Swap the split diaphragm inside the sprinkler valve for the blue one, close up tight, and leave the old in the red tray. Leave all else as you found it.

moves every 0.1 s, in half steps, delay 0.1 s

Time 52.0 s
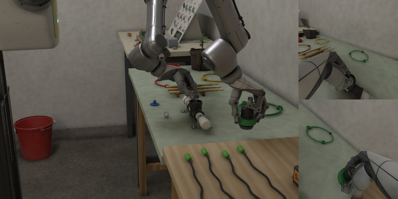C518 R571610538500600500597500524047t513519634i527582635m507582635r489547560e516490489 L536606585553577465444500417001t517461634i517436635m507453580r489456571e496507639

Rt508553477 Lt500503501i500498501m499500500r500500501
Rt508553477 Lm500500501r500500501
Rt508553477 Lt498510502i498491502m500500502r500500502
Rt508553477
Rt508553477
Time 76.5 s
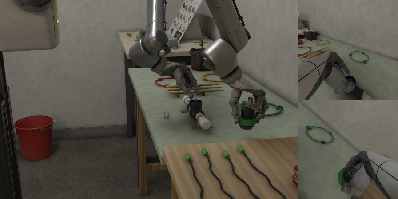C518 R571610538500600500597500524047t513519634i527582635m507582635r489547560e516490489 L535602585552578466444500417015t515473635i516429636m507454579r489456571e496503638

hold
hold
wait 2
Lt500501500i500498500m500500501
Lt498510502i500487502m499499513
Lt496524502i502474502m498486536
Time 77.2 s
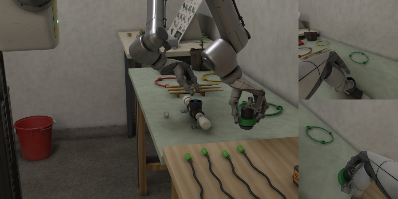C518 R571610538500600500597500524047t513519634i527582635m507582635r489547560e516490489 L535600585552578466444500417014t515471635i516426636m507454583r489456571e496500638

Lt494535500i506465500m499455551
Lt495532496i508474498m499440541
Lt497520496i507483497m502453519
Lm502472503
hold
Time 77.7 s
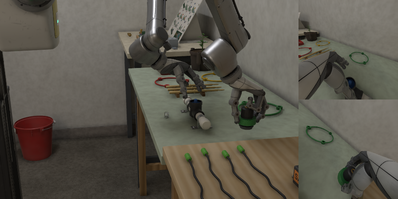C518 R571610538500600500597500524047t513519634i527582635m507582635r489547560e516490489 L536600585552578466444500417102t509509633i525389635m506393636r489456571e496500638

hold
L492496504504504502500t500497501i500504501m500506500
L482496505510510504500t501493501i500508501m500511500
L469496511520518507500t502490501i500510501m500511500
L457496514527526511500t502489500i500510500m500510500
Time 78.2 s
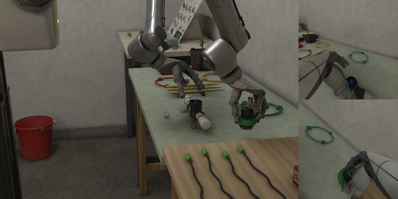C518 R571610538500600500597500524047t513519634i527582635m507582635r489547560e516490489 L532600587547583468438505421090t510503634i525396636m507398636r489456571e496498637

L451496514533532516500t502491500i500509500m500510500
L449496516533534518500t501491500i500509500m500511500
L449500516531536520500t502491500i500509500m500511500e495456478
L451504516529538519500t502490500i500509500m500511500e495460480
L455510514529538521500t502491500i500509500m500511500
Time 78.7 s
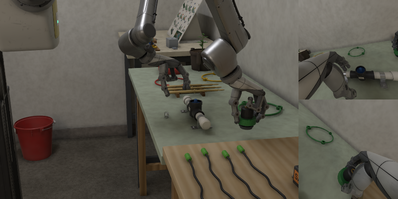C518 R571610538500600500597500524047t513519634i527582635m507582635r489547560e516490489 L520601590527595481417513445064t512490634i525409636m507412636r489456571e495488633

L459516512527538521500t502490500i500509499m500511500
L465526510523538523500t502490500i500510499m500506500
L474532507519534523500t502490500i500506500m500504500e500502502
L484528505513524517500t500497500i500505500e503514516
L490518506508516510500t501497500i500504500e503516520
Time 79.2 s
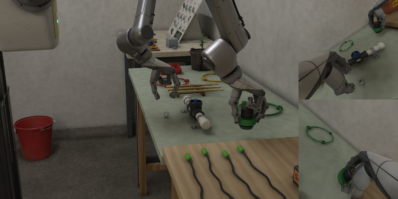C518 R571610538500600500597500524047t513519634i527582635m507582635r489547560e516490489 L510608593504600498402503478036t514476634i525422636m507424636r489456571e495484630

L494506504t500497499m500503499e501508514
L496500502500502502500t500499500i500501500m500501500
Lt500498500i500501500m500501500
Lt500500501i501500500m500499500
hold
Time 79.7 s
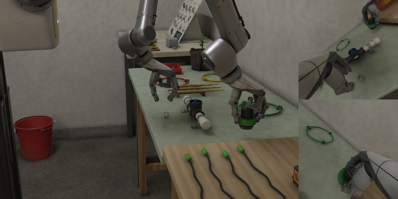C518 R571610538500600500597500524047t513519634i527582635m507582635r489547560e516490489 L509609594500600500401500483032t515473635i526425635m507426635r489456571e495485632

hold
hold
L498506496
L502516490
L507526482e506540504
L507534480e505556512
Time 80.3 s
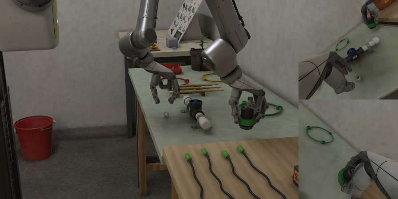C518 R571610538501600500597500524047t513519634i527582635m507582635r489547560e516490489 L510612592500600500401500483032t515473635i526425635m507425635r489456571e495487631

L505536488e505554512
L500532494e503552518
L498524500e501542522
L496520502e501536520
L498506500e501518514
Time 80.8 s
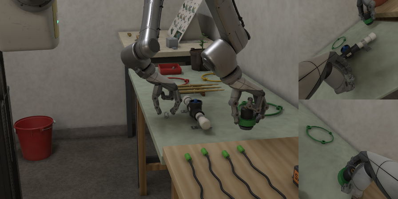C518 R571610538501600500597500524047t513519634i527582635m507582635r489547560e516490489 L511621590500600500401500483032t515473635i526425635m507425635r489456571e496500635

Le502508506
hold
L498498502
Lt501497499i499502500m500501500
Lt501493500i499505500m500505500
Lt501494500
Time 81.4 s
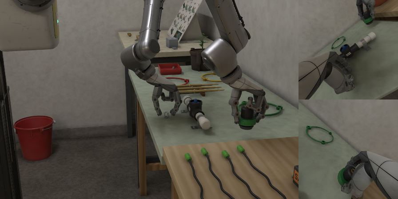C518 R571610538500600500597500524047t513519634i527582635m507582635r489547560e516490489 L511621590500600500401500483030t515472634i526426635m507426635r489456571e496502637

Li500505500m500505500
Lt501495500i500505500m500505500
Lt501495500i500505500m500505500
Lt501495500i500505500m500505500
Lt501495500i500505500m500505500
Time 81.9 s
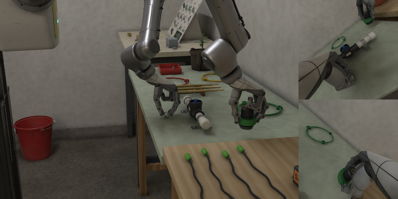C518 R571610538500600500597500524047t513519634i527582635m507582635r489547560e516490489 L511621590500600500401500483013t516463635i525434636m507434635r489456571e496502637

Lt500499500i500503500m500505500
Lt500498499m500501499
Lt501493498i500503499m500501499
Lt501488496i499504498m500502498r500500497
L498496502t501486496i499506498m500505498
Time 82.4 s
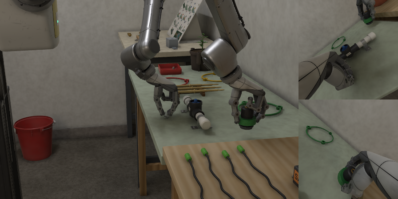C518 R571610538500600500597500524047t513519634i527582635m507582635r489547560e516490489 L511621590500600500401500483009t516462634i526436636m507437635r489456570e496502637

L498488502t501488496r500500497
L498476502t501489497i499507498r500500497
L502462500t501490497i498508497r500500497
L506448500t501490497r500500497
L518430499500498500500t501489496r500499497
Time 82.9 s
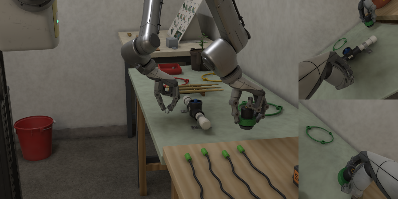C518 R571610538500600500597500524047t513519634i527582635m507582635r489547560e516490489 L512615590500600500401500483008t517461634i526436636m507437635r489456566e496498637

L532420500t501489497r500499497
L552424499500498500500t501489497r500499497
L564438497500498500500t501489497
L570466495500498500500t501489497i499507498r500499498
L568490497t501489496
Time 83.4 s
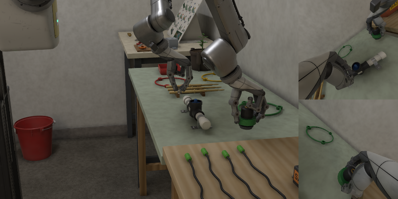C518 R571610538501600500597500524047t513519634i527582635m507582635r489547560e516490489 L525597589500600500402500482008t517461634i526436635m507438635r489455562e494482640

L550502498498498500500t501489496r500498499
L530502499t501489496
L512498501t501489496
Lt501489497
L496498502t501489497
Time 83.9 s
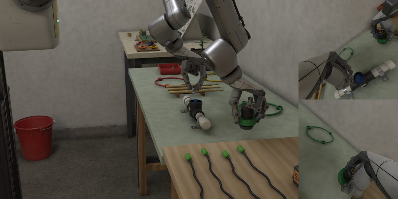C518 R571610538500600500597500524047t513519634i527582635m507582635r489547560e516490489 L535597588500600500402500480008t517461634i526436636m507437635r489453560e494483640

Lt501490497
Lt501489496
Lt501489496
Lt501489497
Lt501490497i498508497
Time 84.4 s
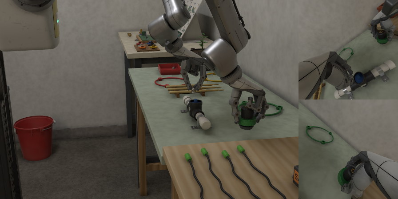C518 R571610538500600500597500524047t513519634i527582635m507582635r489547560e516490489 L535598588500600500402500480008t517461634i526436636m507437635r489453560e494483640

Lt501490497
Lt501489497
L498498500t501489497
L500504494t501489497
L501510488t501489497i499507498
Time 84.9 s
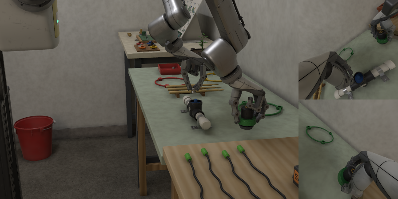C518 R571610538500600500597500524047t513519634i527582635m507582635r489547560e516490489 L535598588500600500402500480008t517461634i526437635m507438635r489453560e494483640

L501514484t501489497
L501514484t501489497
L498512492t501489496
L498512498t501489496
L498514502t501489496
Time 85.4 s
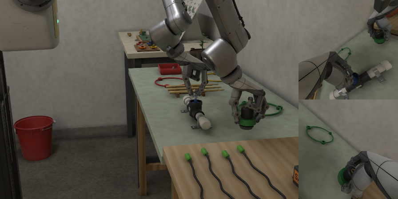C518 R571610538500600500597500524047t513519634i527582635m507582635r489547560e516490489 L536602584500600500402500480008t517461634i526436636m507438635r489453560e495487637

L498516502t501489497
L496516502t501489497
L496514502t501489497i498508497
L496508502t501489496
Lt501489496
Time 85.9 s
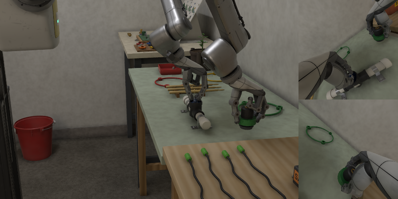C518 R571610538500600500597500524047t513519634i527582635m507582635r489547560e516490489 L536606584500600500402500480008t517461634i526436636m507438635r489453560e495491636

Lt501489497
Lt501490497
Lt501492498i498506498m500503499
Lt500497499i499502500m500501500
Lt500500499i500499500m500499500
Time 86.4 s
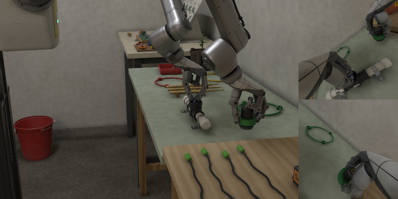C518 R571610538500600500597500524047t513519634i527582635m507582635r489547560e516490489 L536606584500600500402500480008t517461634i526436636m507437635r489453560e496491636

Lt500501500
Lm500499500
Lt500501500i500499500m500499500
Lt500503500i500497500m500497500
Lt499507500i500493500m500492500r500501503
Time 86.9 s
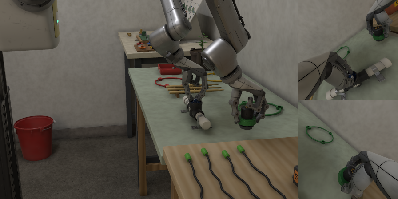C518 R571610538500600500597500524047t513519634i527582635m507582635r489547560e516490489 L536606584500600500402500480012t516463634i526434636m507436635r489453560e495491636

Lt498510500i499491500m500488500r500503506
Lt498511500i499490500m500488500r500503507
Lt498511500i499490500m500489500r500502507
Lt498511500i500490500m500490500
Lt498511499i500489499m500490500r500500503
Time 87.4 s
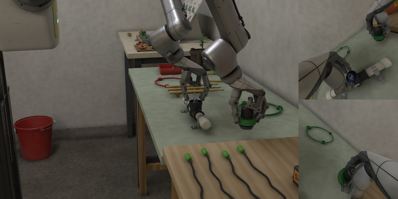C518 R571610538500600500597500524047t513519634i527582635m507582635r489547560e516490489 L536606584500600500402500480041t514477634i525420636m507420635r489457569e495491636

Lt498512499i500489499m500490500r500500502
Lt498512500i500489500m500489500
Lt498509500i500492500
Rt512553476m499471488 Lm500495500
hold
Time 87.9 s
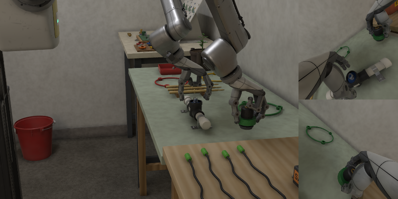C518 R571610538500600500597500524047t513519634i527582635m507582635r489547560e516490489 L536606584500600500402500480073t511493634i526405635m507405635r489457571e496491636

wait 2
L498496502
R496496502
R496494502 L498494502
L496484500
L496472502e498480496
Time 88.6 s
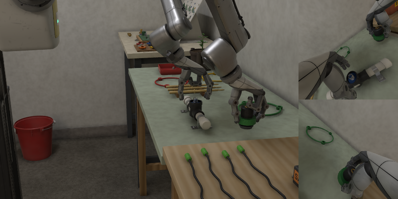C518 R571609538500600500597500524047t513519634i527582635m507582635r489547560e516489489 L536605584500600500402500480074t511494634i526404635m507404635r489457571e495490636

L494460508500496498500
L489450515500492496500
L480454533500482492500
R498496502 L472460551501472488500
L465466558499466484500
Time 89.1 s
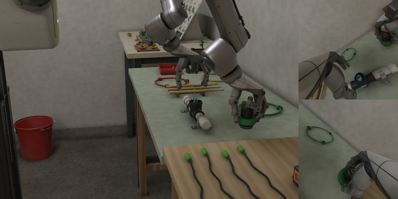C518 R571609538500600500597500524047t513519634i527582635m507582635r489547560e516489489 L533595589505600500404505471074t511494634i526404635m507404635r489457571e494482638

R496494502 L465468560497464484500
R492490508500498500500 L465472562497464484500
R485480515500494500500 L463478564497466484500
R476462531500490500500 L461484564495466484500
R468448546500484500500 L461488566493464484500
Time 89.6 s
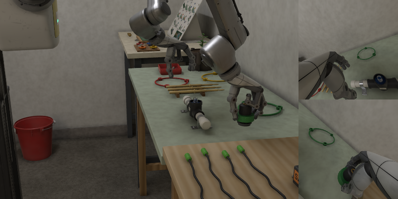C518 R569605541500600500596500528047t513519634i527582635m507582635r489547560e515486489 L524587607522598500422517439074t511494634i526404635m507404635r489457571e492477647

R457444560500480500500 L461492568493464484500
R451448568500480500500 L461494568493466484500
R446462573500480500500 L461496568491466486500e492512536
R444476579500478502500 L463498568489466485500
R442488581500478502500e509492553 L463496568489466483500
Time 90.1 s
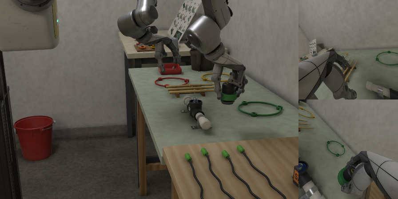C518 R558595557501600500590499544047t513519634i527582635m507582635r489547560e514478493 L516585623535594500446520419074t511494634i526404635m507404635r489457571e490479655

R442494585500480500500e513502559 L461496570489466483500
R444500579500482500500 L461498568487468483500
R449500568500482500500 L463496566485468483500
R462498550500486500500 L461496566485468483500
R476498531500492500500 L461496566485470483500
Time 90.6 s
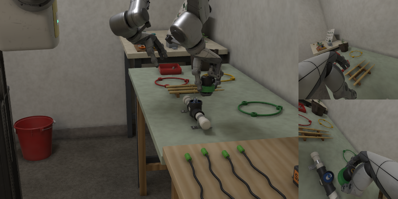C518 R544594578501600499580500559047t513519634i527582635m507582635r489547560e517477505 L507584642549587501476514404074t511494634i526404635m507404635r489457571e486483670

R489498513 L463496564483472483500
R496498502 L465496562483472485500
L472496549487478487500
L478498533490486492500
R498498498 L489498515496492496500
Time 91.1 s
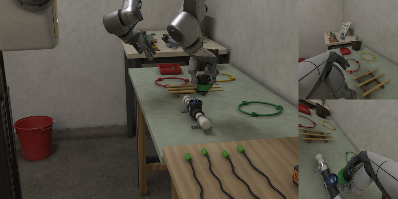C518 R542594581501600499579500561047t513519634i527582635m507582635r489547560e517478508 L499583658560580501500501400074t511494634i526404635m507404635r489457571e476486687

hold
hold
hold
hold
R498498498 L498498498
R498498496 L498498496
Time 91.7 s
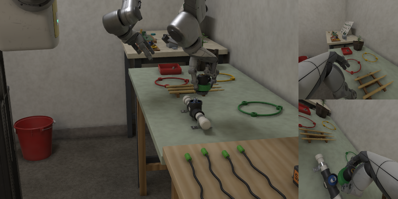C518 R542594581500600500579500561047t513519634i527582635m507582635r489547560e517478508 L498583659561579502503500400074t511494634i526404635m507404635r489457571e474486689

hold
hold
hold
R492500504
R488504507
R479508515
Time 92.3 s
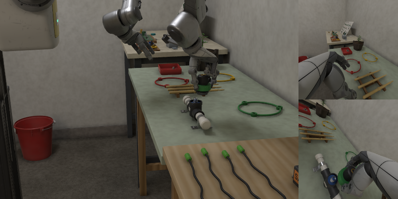C518 R541594581501600500579500561047t513519634i527582635m507582635r489547560e518479508 L498583659561579502503500400074t511494634i526404635m507404635r489457571e475486689

R473510519
R477508517
R483508511
R490510504
R496516500
